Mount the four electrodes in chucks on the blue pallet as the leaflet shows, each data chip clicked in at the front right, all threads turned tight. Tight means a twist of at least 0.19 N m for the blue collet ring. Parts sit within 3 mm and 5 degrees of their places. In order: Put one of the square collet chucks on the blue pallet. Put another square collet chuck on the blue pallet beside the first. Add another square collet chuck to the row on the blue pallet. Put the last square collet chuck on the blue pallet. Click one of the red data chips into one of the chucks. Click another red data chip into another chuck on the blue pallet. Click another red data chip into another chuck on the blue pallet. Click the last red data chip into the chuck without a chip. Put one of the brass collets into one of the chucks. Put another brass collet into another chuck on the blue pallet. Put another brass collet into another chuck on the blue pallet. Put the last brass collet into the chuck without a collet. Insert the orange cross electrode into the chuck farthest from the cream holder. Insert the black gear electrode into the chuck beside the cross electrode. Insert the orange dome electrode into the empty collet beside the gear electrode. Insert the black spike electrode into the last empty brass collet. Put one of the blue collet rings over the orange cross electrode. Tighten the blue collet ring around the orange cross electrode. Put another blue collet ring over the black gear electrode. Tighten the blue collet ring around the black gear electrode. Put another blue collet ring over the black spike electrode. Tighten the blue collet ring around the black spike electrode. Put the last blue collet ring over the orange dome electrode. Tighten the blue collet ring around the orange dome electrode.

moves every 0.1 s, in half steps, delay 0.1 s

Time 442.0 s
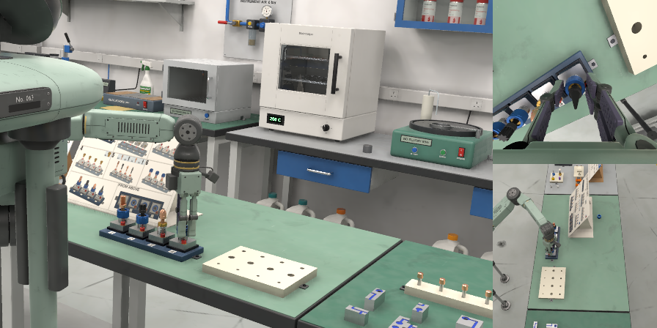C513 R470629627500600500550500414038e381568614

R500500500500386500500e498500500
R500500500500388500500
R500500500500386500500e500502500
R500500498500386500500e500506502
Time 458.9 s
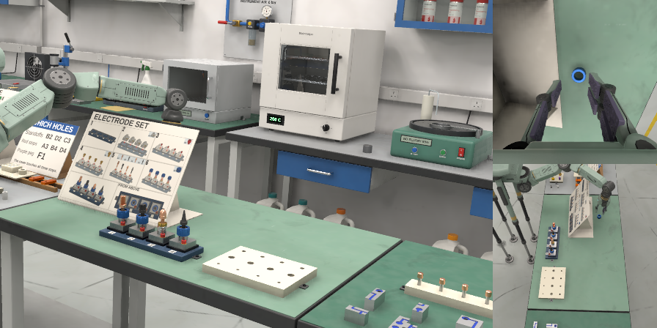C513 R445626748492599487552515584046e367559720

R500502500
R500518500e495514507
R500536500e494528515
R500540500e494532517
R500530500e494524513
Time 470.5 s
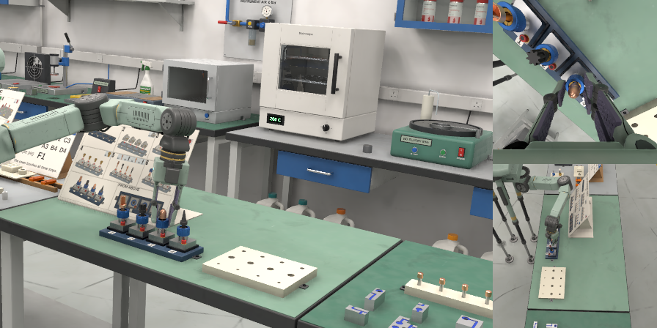C513 R457626637489599497597512522030e398572700

hold
R500500500500500500500
hold
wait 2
R500500500500500500511
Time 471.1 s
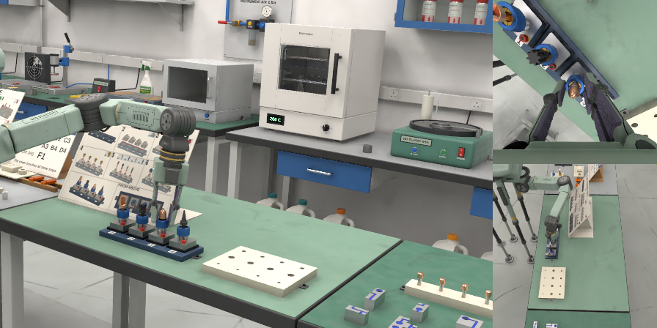C513 R457626637489599497597511522030e398572700

hold
hold
hold
R500502500500500498500
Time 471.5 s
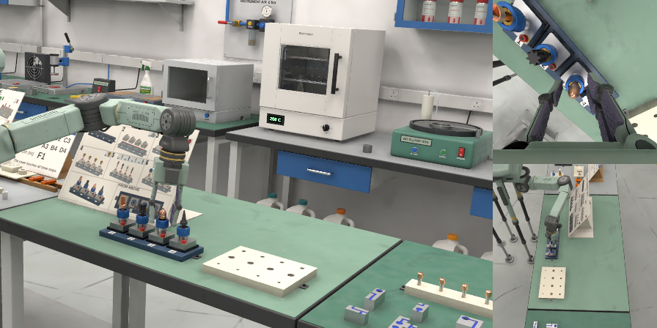C513 R457626637489599497597511522041e398572700

R500504500501500494500
R498506500502500488500
R498506500504500484500
R498504500504500486500
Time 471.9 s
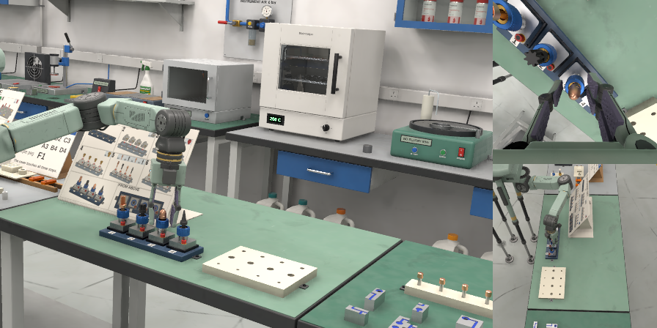C513 R456627637497600499597503522041e396571702

hold
hold
hold
R500500500500500500480
hold
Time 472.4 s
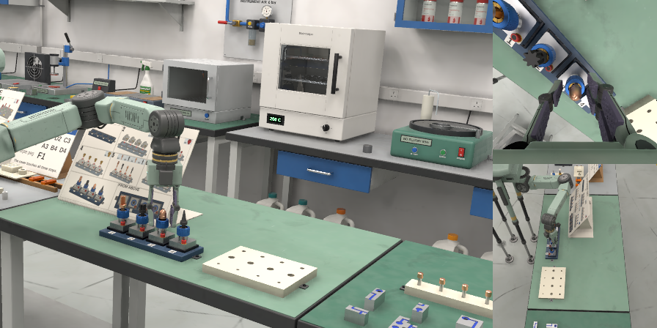C513 R456627637500600500598500522041e395570703

hold
hold
hold
hold
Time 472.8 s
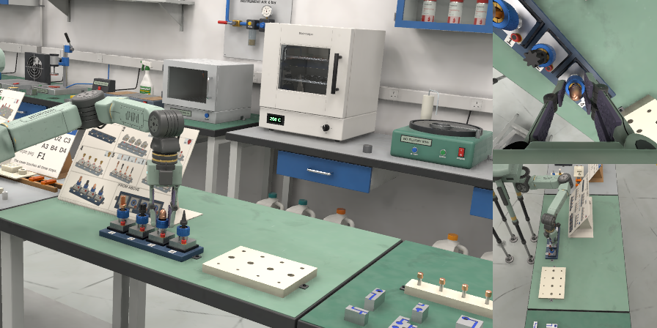C513 R456627637500600500598500522030e395570703

hold
R500502500
hold
R500504502
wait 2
R500504500500546500500
R500504500500592500500
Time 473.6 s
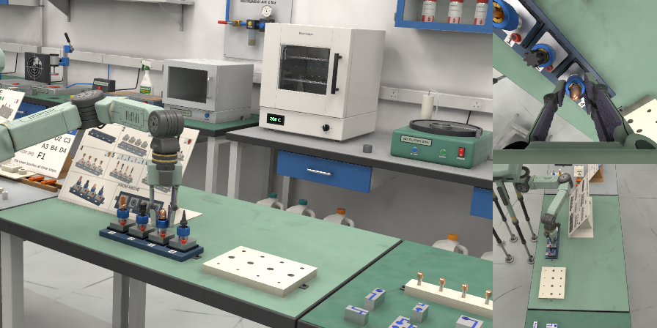C513 R456627637500600500598500519030e395571703

R500504502500612500500
R500504502500614500500
R500504502500616500500
R500504502500614500500e506528503
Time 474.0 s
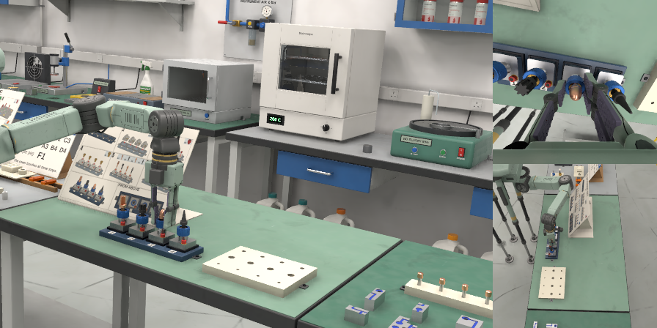C513 R456627637500600500587500451030e396574704

R500504500500614500500
R502504500500612500500
R502504500500612500500
R502504500500614500500
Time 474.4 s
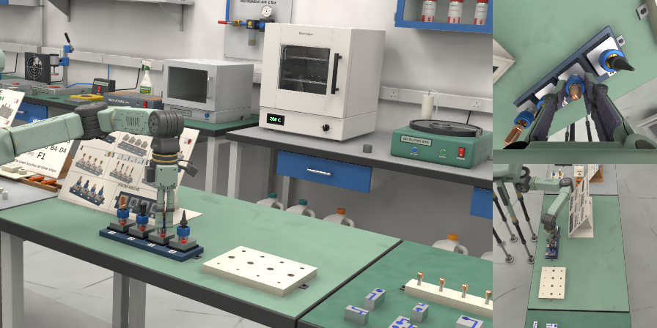C513 R456627637500600500512500401030e397580704

R500504500500614500500
R500504500500614500500
R500504500500614500500e500498500
R500504500500616500500
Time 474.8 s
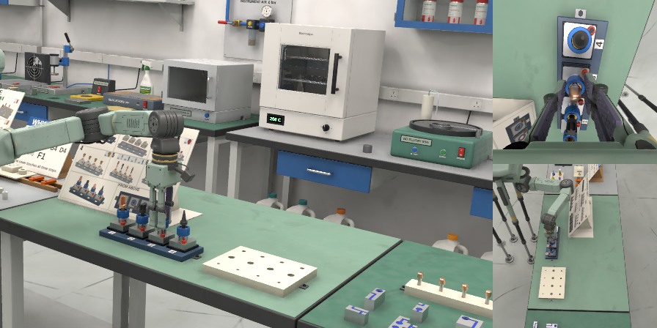C513 R456627637500600500435500424030e398581704

R500504500500614500500
R500504500500614500500
R500504500500614500500
R500504500500614500500e498490500
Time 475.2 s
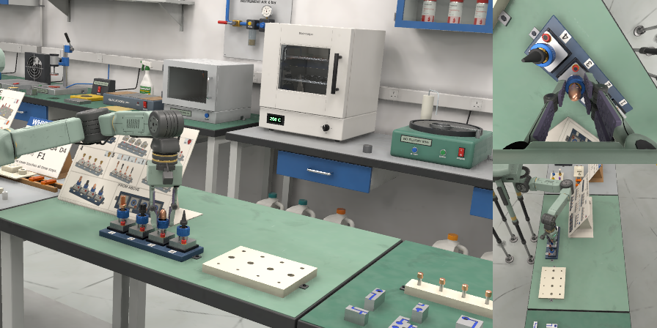C513 R456627637500600500400500498030e398583704

R500504500500612500500e498482498
R500504500500612500500
R500504500500614500500
R500504500500614500500
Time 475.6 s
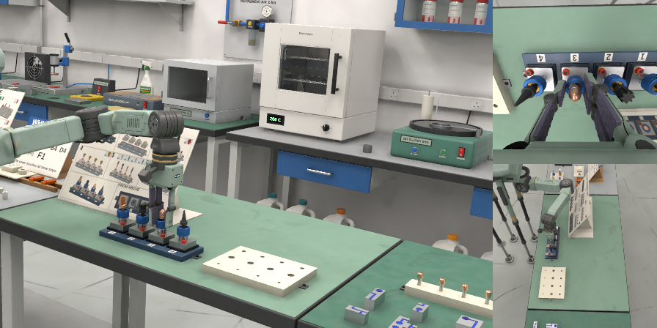C513 R456628637500600500431500572030e398582704

R500504500500614500500
R500504500500606500500e496486501
R500504500500568500500
R500504500500528500500
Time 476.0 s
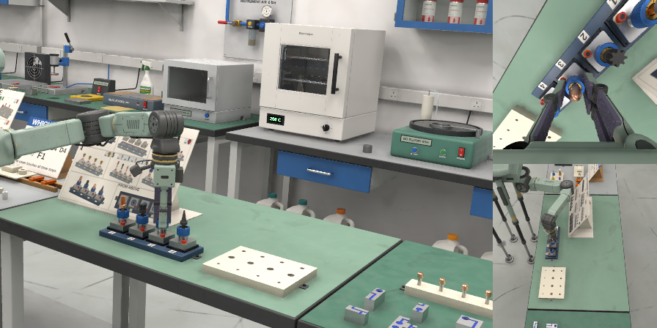C513 R456628637500600500494500600030e398582704

hold
hold
R500500500
hold
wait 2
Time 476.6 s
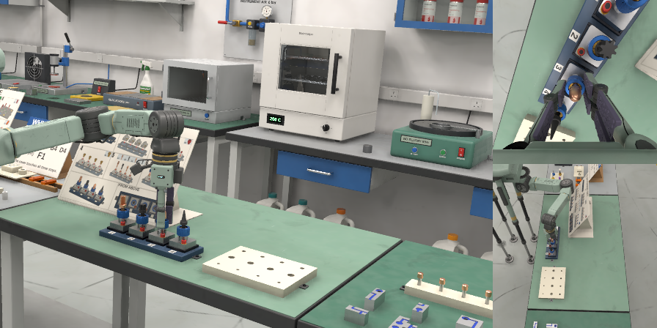C513 R456628637500600500507500600030e398581704

R500500500500500500510
R500500500500500500508
hold
hold
R500500500500496500500
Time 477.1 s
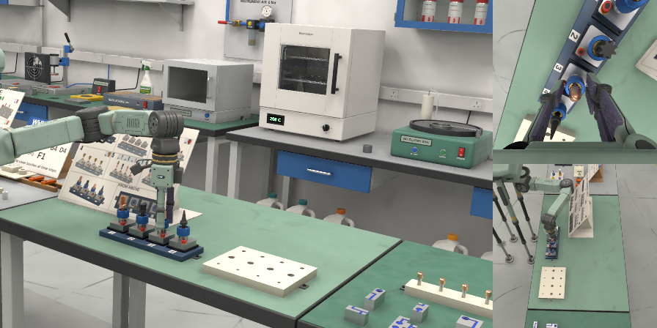C513 R456628637500600500507500600038e398581704

R500500500500462500500
R500502500500418500500
R500502500500392500500
R500500500500388500500
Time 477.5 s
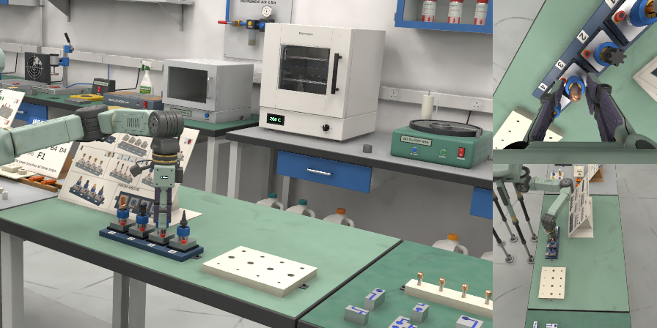C513 R456628637500600500478500597038e397579704

R500498500500388500500
R502500502500388500500
R502500502500388500500
R500500500500388500500
